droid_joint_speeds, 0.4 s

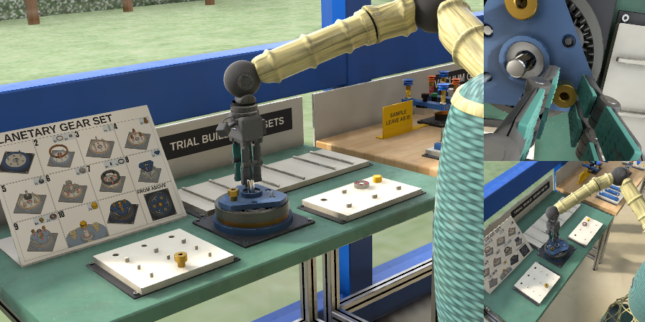R joints 124 39 52 100 -66 -72 163, 767 -199 110, 0 0 -100, 91 -42 0, 22. Torso joints 560. Camera -224 1076 615, 59 -75 -28, -79 -61 -6

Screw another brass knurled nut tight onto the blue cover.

[0.00, 0.00, 0.01, 0.00, 0.00, -0.01, -0.13, 0.71, 0.000]
